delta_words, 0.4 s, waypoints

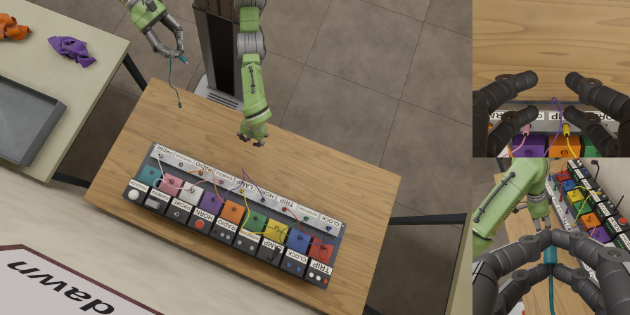R -170 684 490, 58 61 -53, -67 0 -74, 0, tips 18 -4 145, 18 5 146, -18 8 145, -18 -10 146. L 61 1025 341, 0 100 0, 91 0 -41, 24, tips 18 20 147, 18 -20 147, -18 -20 147, -18 20 147. Base. Camera 1237, 0 97 25, 100 0 0

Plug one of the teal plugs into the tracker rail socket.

R away 1t500525484i500464473m500466478r500535477 L away 1 tipaway 0 open 1t500500500i500501500m500500500r500501500 B512513500
